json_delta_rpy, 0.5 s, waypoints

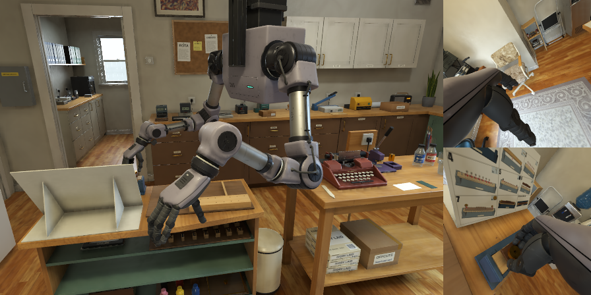R 427 -440 969, -1 -1 -100, 100 10 -1, 32, tips 15 23 124, 23 71 126, 5 70 125, -11 40 66, -27 38 59. L 488 350 1125, 0 0 -100, -100 0 0, 96, tips 15 12 123, 26 -105 124, 5 -106 125, -16 -106 122, -40 -102 103. Base. Camera 666 854 1478, -48 -83 -30, -86 50 -1

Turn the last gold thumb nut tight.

{"right": {"position": {"x": 0.3, "y": 1.0, "z": 2.3}, "rotation": {"roll": 0.6, "pitch": -0.6, "yaw": 59.0}, "thumb": {"thumb_x": 0.1, "thumb_y": 0.1, "thumb_z": 0.0}, "index": {"index_x": 0.4, "index_y": -0.1, "index_z": 0.1}, "middle": {"middle_x": 0.0, "middle_y": 0.1, "middle_z": 0.0}, "ring": {"ring_x": -0.2, "ring_y": 0.0, "ring_z": 0.1}, "little": {"little_x": -0.3, "little_y": 0.0, "little_z": -0.5}}, "left": {"position": {"x": 0.2, "y": 0.2, "z": 0.2}, "rotation": {"roll": 0.1, "pitch": 0.0, "yaw": 0.0}, "thumb": {"thumb_x": 0.0, "thumb_y": -0.1, "thumb_z": 0.0}}}
